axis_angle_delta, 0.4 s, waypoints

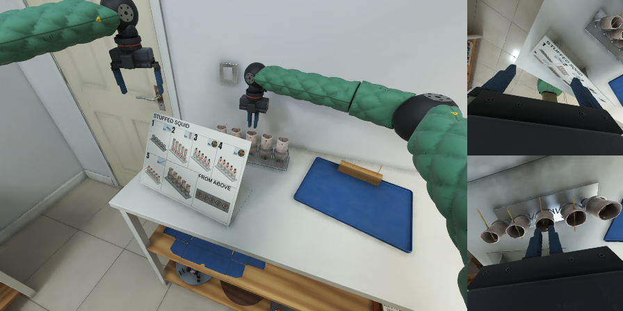R 922 -80 175, 0 0 -100, -34 -94 0, 14. L 806 300 374, 0 0 -100, 0 -100 0, 110. Base. Camera 153 3 633, 77 0 -63, 0 -100 0

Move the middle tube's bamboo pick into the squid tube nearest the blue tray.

right position: 0.0 0.0 -0.8; rotation: -0.33 0.24 0.91 0.5; gripper: 0.8
left position: 0.0 0.0 0.0; rotation: 0.83 -0.55 0.06 0.1
